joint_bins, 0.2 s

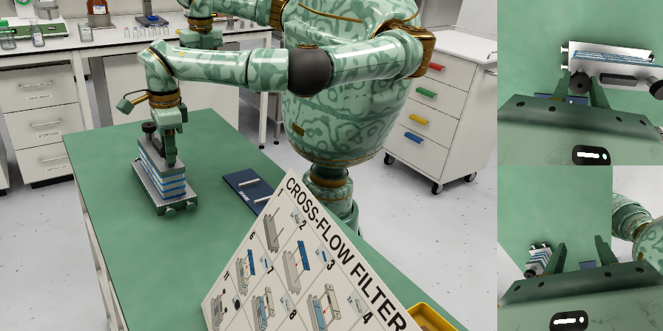R joints 102 50 -82 126 -120 121 124, 367 -190 217, 0 0 -100, -100 -4 0, 53. L joints 98 12 -96 63 128 -106 75, 572 81 138, 0 1 -100, -14 -99 -1, 34. Torso joints 371. Base. Camera 819 850 591, -44 -74 -52, -87 49 3

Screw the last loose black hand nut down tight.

128 128 128 128 128 128 128 124 120 129 144 129 120 117 44 56 128 128 128 128
